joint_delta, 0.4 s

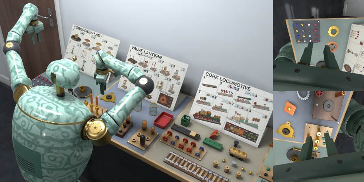R joints 131 18 -85 105 -103 118 -64, 433 -24 204, -1 0 -100, -91 -40 1, 30. L joints 151 57 -116 48 163 -154 -53, 516 579 284, -1 1 -100, 97 -26 -1, 28. Torso joints 169. Base. Camera -683 -953 1299, 67 43 -60, 55 -84 2

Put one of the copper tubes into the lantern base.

R443351467335450456493500 L501499498499503499501500 B500500500
